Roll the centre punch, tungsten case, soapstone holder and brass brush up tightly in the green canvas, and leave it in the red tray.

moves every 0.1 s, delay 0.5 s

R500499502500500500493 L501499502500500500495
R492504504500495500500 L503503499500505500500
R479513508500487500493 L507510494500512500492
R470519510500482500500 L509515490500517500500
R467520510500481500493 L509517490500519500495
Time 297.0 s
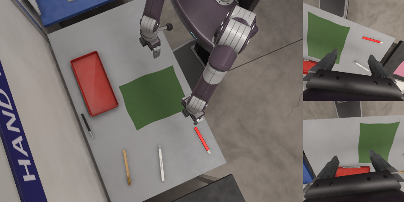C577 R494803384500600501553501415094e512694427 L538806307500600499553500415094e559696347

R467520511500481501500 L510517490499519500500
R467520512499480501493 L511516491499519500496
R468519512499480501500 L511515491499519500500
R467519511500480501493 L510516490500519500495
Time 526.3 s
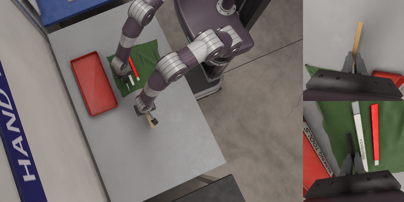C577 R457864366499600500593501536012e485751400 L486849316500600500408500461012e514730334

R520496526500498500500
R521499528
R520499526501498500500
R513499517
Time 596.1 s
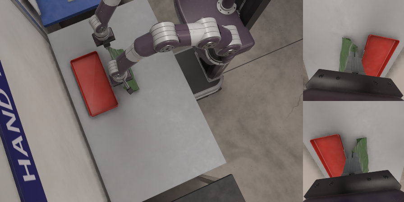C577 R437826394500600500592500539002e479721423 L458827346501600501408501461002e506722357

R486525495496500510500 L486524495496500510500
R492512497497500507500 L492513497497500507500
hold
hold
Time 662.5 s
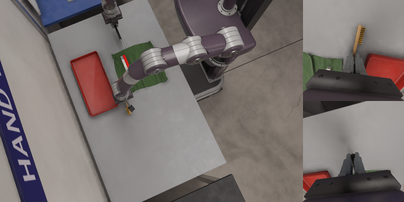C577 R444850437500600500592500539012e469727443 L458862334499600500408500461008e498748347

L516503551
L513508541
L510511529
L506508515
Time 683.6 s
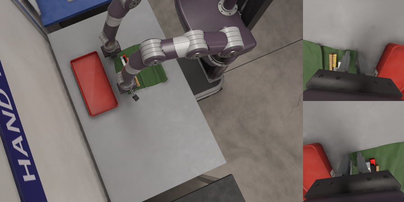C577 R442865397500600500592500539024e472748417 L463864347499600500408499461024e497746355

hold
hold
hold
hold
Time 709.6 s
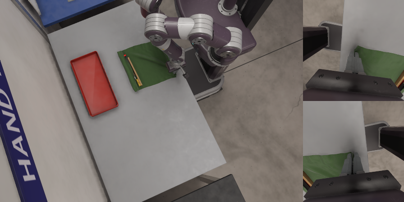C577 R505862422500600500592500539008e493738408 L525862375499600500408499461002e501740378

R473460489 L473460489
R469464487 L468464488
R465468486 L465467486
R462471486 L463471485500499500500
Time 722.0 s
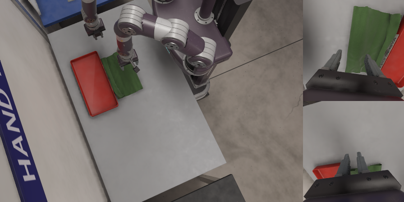C577 R422849420500600500592500539024e444726427 L464849379499600500408499461070e478724376

L501523502500498499500
L501524502
L501518501500499500500
L502514500
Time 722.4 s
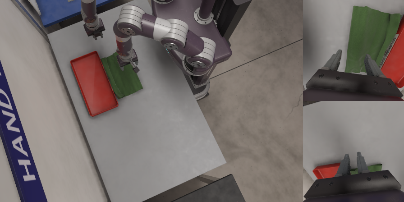C577 R422849420500600500592500539024e444726427 L464849379499600500408499461070e478724376

L502512499
L501509499
L501507499
L501505500
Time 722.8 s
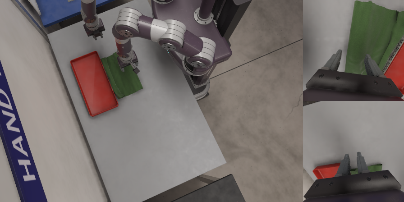C577 R422849420500600500592500539024e444726427 L463857380501600500409501460070e475731377

L501504500
L501502500
L501502499
hold
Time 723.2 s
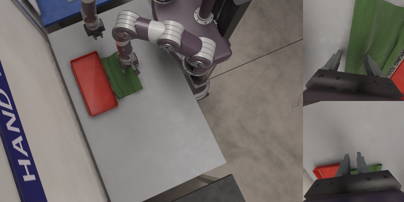C577 R422849420500600500592500539024e444726427 L463862380500600500409500459070e474736377

hold
hold
hold
hold
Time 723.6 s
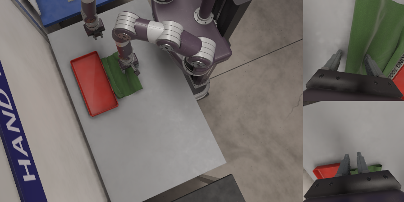C577 R422849420500600500592500539024e444726427 L464864380500600500409500459070e473738377

L501500500
L500498499500500500488
hold
L501498500
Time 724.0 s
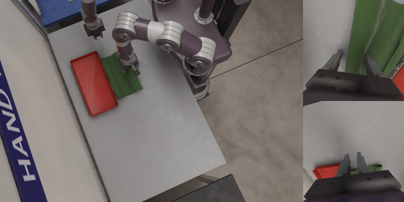C577 R422849420500600500592500539024e444726427 L463864380500600500409500459070e473738377

hold
hold
L501499499500500500492
hold
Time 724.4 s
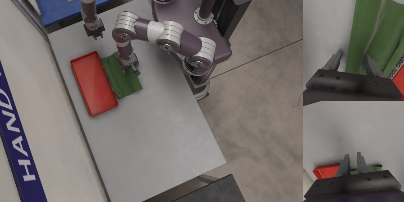C577 R422849420500600500592500539024e444726427 L463864380500600500409500459058e473738377

hold
L501499500500500500494
hold
hold
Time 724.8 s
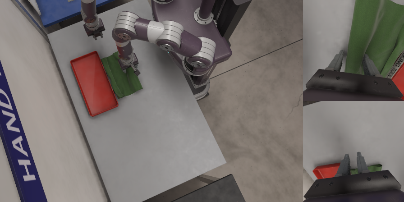C577 R422849420500600500592500539024e444726427 L463863380500600500409500459058e473737377

hold
hold
hold
L501500500500500500493
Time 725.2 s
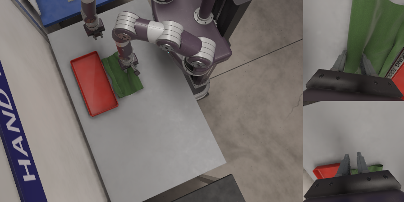C577 R422849420500600500592500539024e444726427 L463863379500600500409500459044e473737377

hold
L501499500500500500493
hold
L500499499500500500493
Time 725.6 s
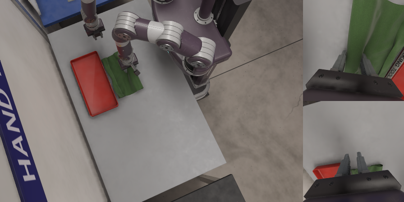C577 R422849420500600500592500539024e444726427 L463863380500600500409500459044e473737377

hold
L501499500
L501499500
hold
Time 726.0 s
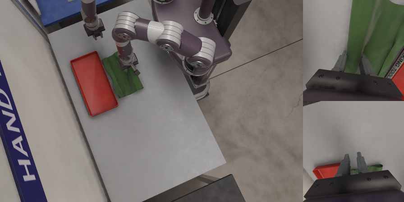C577 R422849420500600500592500539024e444726427 L463863380500600500409500459040e473737377

L501497499
L501495500
L500491500
L501487500
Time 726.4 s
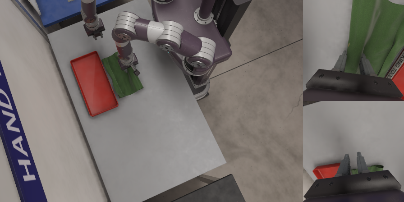C577 R422849420500600500592500539024e444726427 L463863380500600500409500459040e473738377

L500483499
L496481498
L489481495
L481483491
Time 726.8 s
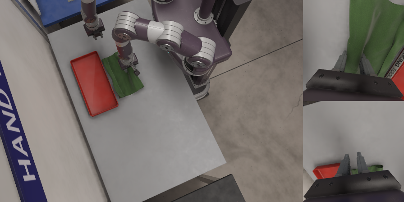C577 R422849420500600500592500539024e444726427 L463863380500600500409500459040e473737377

L470485487
L462489484500501500500
L457493482500501501500
L454497480499500502500
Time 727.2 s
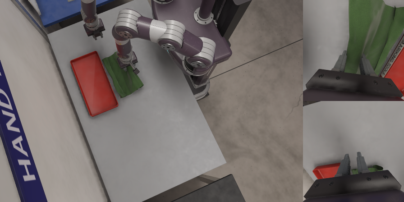C577 R422849420500600500592500539024e444726427 L462857379500600500409500459040e475731376

L451499479499500504504
L450500479498500504500
L452502480498500504500
L456505481499500504500
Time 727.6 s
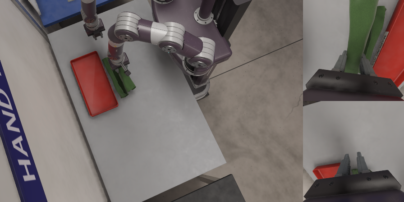C577 R422849420500600500592500539024e444726427 L451851374501600500408501460040e474729371

L460509483499501505500
L465512485
L471513488499500503500
L478513491
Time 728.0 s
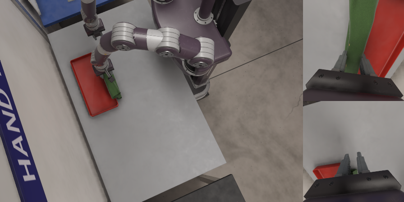C577 R422849420500600500592500539024e444726427 L431851366498600499408498460040e470736364

L486512494
L492509496
L496506498500501501500
L499504499
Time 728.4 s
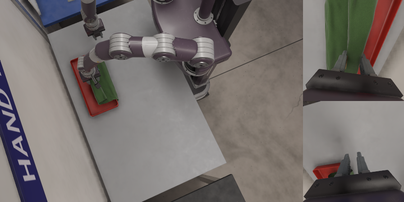C577 R422849420500600500592500539024e444726427 L415854359494600497408494461040e467748360

hold
hold
hold
L502500500500500500511
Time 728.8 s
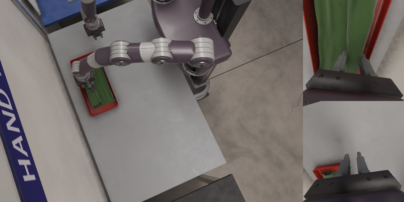C577 R422849420500600500592500539024e444726427 L407859356493600497408492460040e465760359

hold
hold
hold
hold
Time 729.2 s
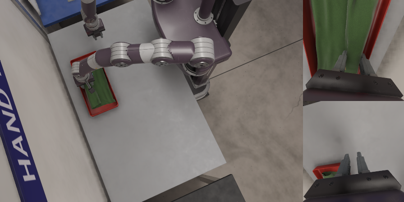C577 R422849420500600500592500539024e444726427 L406861355492600497408492461040e465762358

hold
hold
hold
hold
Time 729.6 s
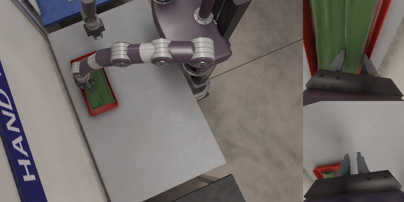C577 R422849420500600500592500539024e444726427 L406861355492600497408492461051e465762358

L502490500
R500499497 L504480500500500500497
R497500482 L511471497
R493501465 L521470492500500498489
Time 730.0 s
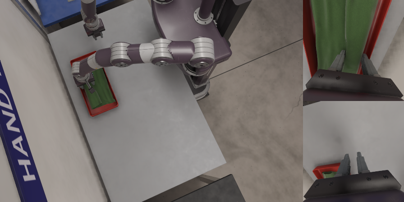C577 R422849420500600500592500539024e444726427 L406861355492600497408492461051e465762358

R490501455 L532479483501500496500
R490501453 L539492476502500495491
R492503454 L542500473502500495500
R496506456 L543504473502500495496
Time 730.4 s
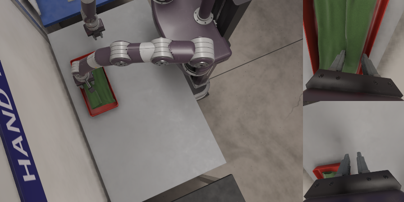C577 R422849419500600500592500539024e444726427 L406858355492600497408492461048e466758358

R503510460 L542508473
R507512465 L538510474
R507508478 L524507483
L510502494
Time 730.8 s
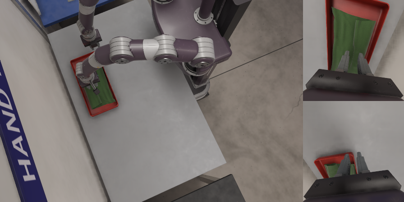C577 R418850403500600501592499539024e445730416 L418850350496600498408495461028e468742354

hold
hold
hold
hold
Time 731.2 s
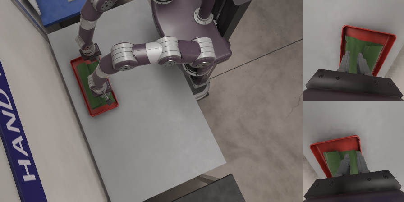C577 R418853388500600501592499539024e448736406 L432852340499600500408500461024e471737346

R501505502 L505506497500500500497
R501511504 L509512496500500500497
R501514504 L508515497
R500513502 L504513499
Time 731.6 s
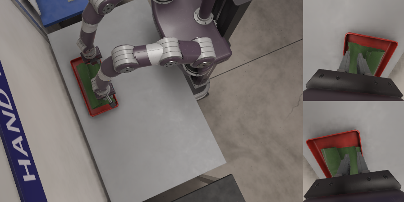C577 R419855385500600501592500539024e448737405 L436854337500600500408500461024e472737345

R500511501 L501511500
R501508501 L501508501
R501504500 L501504501
hold
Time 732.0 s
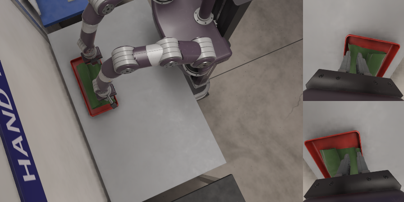C577 R419857385500600500592500539024e447739405 L438856336500600500408500461021e472739344

R501499500499500500497
R501499501499500500508
hold
hold
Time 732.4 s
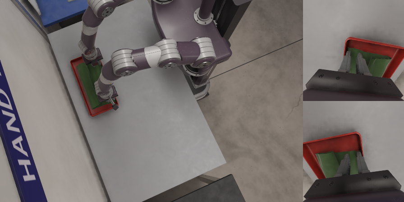C577 R418862386500600501592500539024e446743405 L439861336500600500408500461021e471743343

hold
R501501500 L501501500
R501502500 L501503500
R501503500 L501503500
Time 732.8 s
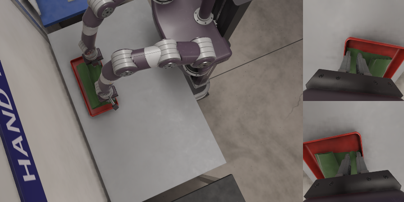C577 R418862386500600500592500539021e446744405 L438862336500600500408500461021e471743343

R501502500 L501502500
R501502501 L501502501
hold
hold
R501501500501500500490 L501502500500500500490
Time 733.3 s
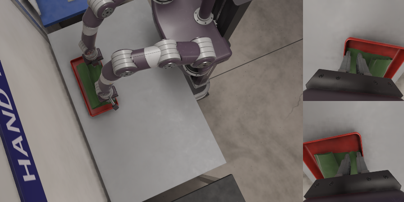C577 R418863386500600500592500539022e446744405 L438862336500600500408500461021e471744343

R501501500501500500490 L501502500500500500490
R501501500500501500491 L501502500500500500490
R500501501500501500494 L501502500500500500494
R500501501500500500495 L501502501500500500494
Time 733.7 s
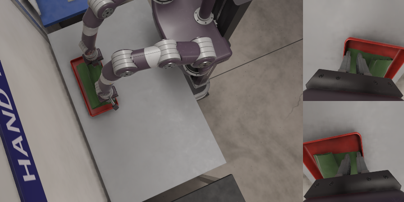C577 R418864386500600500592500539021e446745405 L438863336500600500408500461021e470744343

hold
hold
L502502500
R501501501
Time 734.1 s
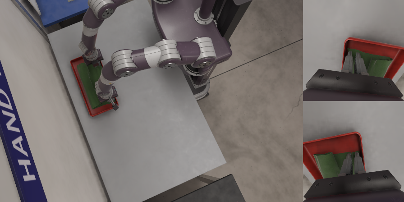C577 R419864386500600500592500539010e446745404 L438863336500600500408500461012e470744343

hold
hold
hold
hold
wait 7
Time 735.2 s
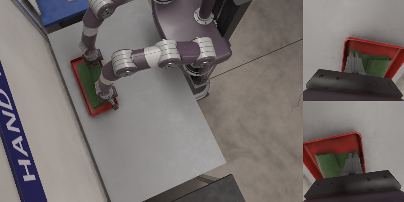C577 R418864386500600500592500539003e446745405 L438863336500600500408500461004e470744343

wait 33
R503497502 L503498501
R505493503 L504494502
R506489503 L506490503
R506487503 L507488503500500500495
R506486503 L506486503
R504485502 L504484502
R501485500 L502484500
R498485499 L499485499
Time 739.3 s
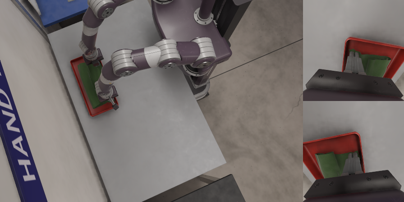C577 R419863386500600500592500539002e446744405 L439862336500600500408500461002e471743343

R490485496 L490485496
R481486493 L482486493
R476489491 L477489490
R475493490 L475493489
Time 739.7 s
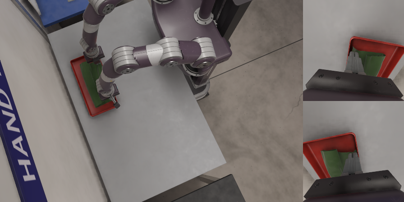C577 R421857387500600500592500539002e448738405 L441856337500600500408500461002e472738344

R475498490 L475498489
R477503490 L476502490
R479506491 L478506491
R481508493 L480508492499500502500
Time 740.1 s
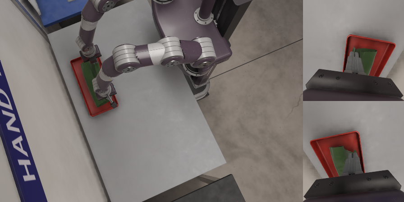C577 R417851385500600500592500539002e448735406 L437850335500600500408500461002e473734344

R484509494499500501500 L483509493499500503500
R486508495499500502500 L486509494499500504500
R488507495498500504500 L489507496498500504500
R491505497498500505500 L492505497498500505500
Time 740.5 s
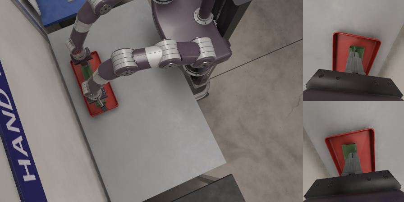C577 R406851381501600501592499539002e445741406 L426849331501600500408501461002e471740342

R496502498 L495502498
hold
hold
hold
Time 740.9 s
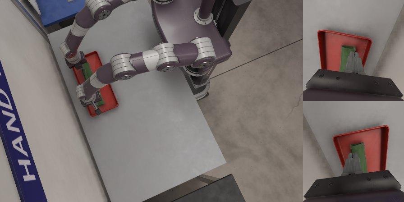C577 R399854377500600500592500539002e442750405 L419853327498600499408498461002e469748341

hold
R498500500500500501500 L499500500499500502500
R496501499499500502500 L496501499498500503500
R495501499499500503500 L494501498498500503500
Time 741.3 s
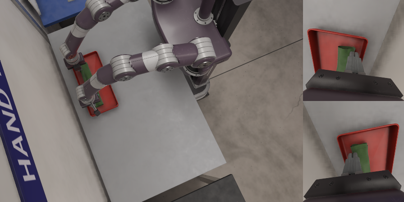C577 R397856376496600498592504539002e442751405 L416855326494600498408493461002e469750341

R496502499 L494501498499500503500
R496503499499500502500 L495502498499500503500
R497503499499500503500 L496503498499500503500
R498501499
hold
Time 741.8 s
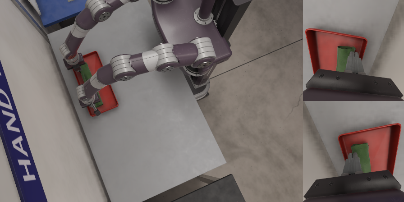C577 R395856376495600498592506539002e442752405 L415855326492600497408491461002e469750341

hold
hold
hold
hold
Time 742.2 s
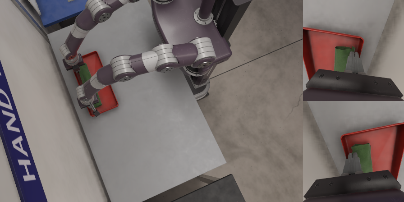C577 R394858375492600496592509539002e442753405 L413856325489599495408488462002e469752341

hold
hold
hold
hold
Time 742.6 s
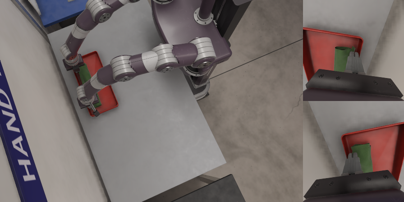C577 R393858375491600496592510539002e442754405 L412857325487599495409487462002e469752341

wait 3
R501500501 L501501500
R502502501500500500508 L501502501
L502503501
R502500501500500500504 L502502501500500501511
R502495501 L502501500
R502491501 L501499500
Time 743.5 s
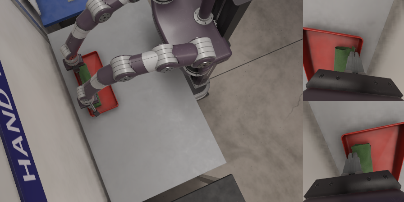C577 R393858375491600496592510539002e442754405 L412857325487599495409487462002e469752341

R502485501 L502494501
R503481503500500500504 L502488501
R506476508500500499500 L503480501
R510474515501500497507 L506474501500500499508
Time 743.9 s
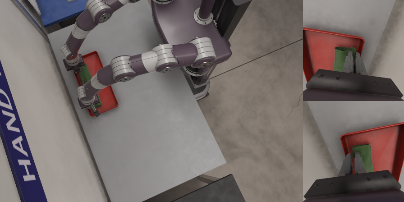C577 R393859375491600496592510539013e442754405 L413858325487599495409486462010e469753341

R515474523502500496500 L516470499501500496500
R519476531503500495507 L528469496502500493510
R523479537503500494500 L539471493503500491500
R526481539502500495503 L547474491504500491503
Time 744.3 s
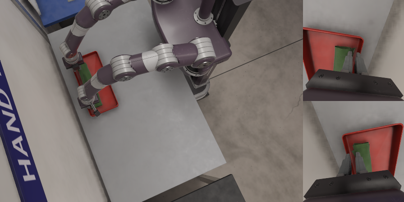C577 R394852376491599496592510539017e443749406 L413855325487599495409486462013e469751341

R529484540 L552479492503500493500
R530486539501500498503 L554483493501500497503
R531488539 L554486494
R531489539501500499503 L554487494500500499503
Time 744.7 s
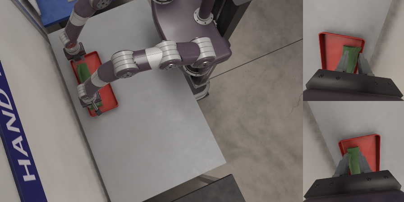C577 R399843384495600498592505539031e444736410 L419845325491600496408490462031e472739340

R531489539 L554488494
R529490536 L551489494
R519493524 L533492496
R508497510 L513497499
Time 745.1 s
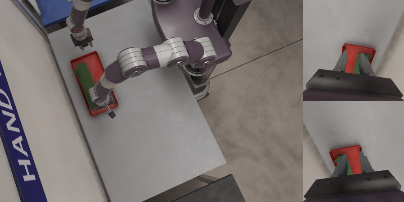C577 R411836402500600499592501539037e448723418 L442835321499600500408499462037e480724336

L502500500
hold
hold
hold
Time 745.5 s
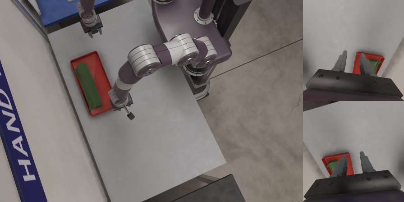C577 R423832417500600499592501539040e453713427 L462831319499600500408499461040e490713333

R503498501 L503499501
hold
L501499500
hold
